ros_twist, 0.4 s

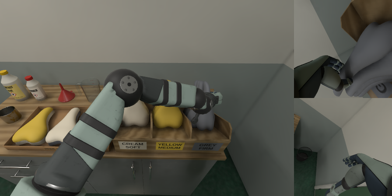R 447 -413 1340, 1 -1 -100, 91 -42 1, 81, tips 13 -10 103, 18 89 104, 3 90 105, -11 90 102. L 688 -47 1129, 82 33 -47, -36 93 2, 24, tips 13 -20 104, 18 -58 105, 3 -56 105, -11 -55 102. Base. Head 23 41. Camera 133 31 1548, 69 29 -66, 39 -92 0

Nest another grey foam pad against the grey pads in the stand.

right_twist: {linear: {x: 0.000, y: 0.000, z: 0.000}, angular: {x: 0.00, y: 0.00, z: 0.00}}
right_gripper: {position: 0.081}
right_thumb: {thumb_x: 0.000, thumb_y: 0.000, thumb_z: 0.000}
right_index: {index_x: 0.000, index_y: 0.000, index_z: 0.000}
right_middle: {middle_x: 0.000, middle_y: 0.000, middle_z: 0.000}
right_ring: {ring_x: 0.000, ring_y: 0.000, ring_z: 0.000}
left_twist: {linear: {x: 0.014, y: 0.008, z: -0.017}, angular: {x: 0.00, y: 0.00, z: 0.00}}
left_gripper: {position: 0.025}
left_thumb: {thumb_x: -0.003, thumb_y: 0.049, thumb_z: 0.014}
left_index: {index_x: 0.001, index_y: -0.027, index_z: 0.006}
left_middle: {middle_x: -0.001, middle_y: -0.020, middle_z: 0.006}
left_ring: {ring_x: -0.001, ring_y: -0.005, ring_z: 0.002}
cmd_vel: {linear: {x: 0.000, y: 0.000}, angular: {z: 0.000}}
head: {pan: 0.00, tilt: 0.00}
